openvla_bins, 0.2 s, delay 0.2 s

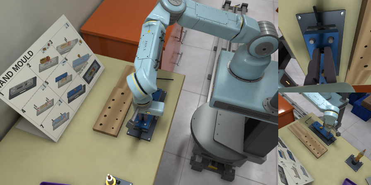R 11 91 837, 1 62 78, -98 -15 13, 8. Camera 1520, -1 -62 -79

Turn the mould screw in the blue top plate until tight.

129 127 129 128 180 194 0
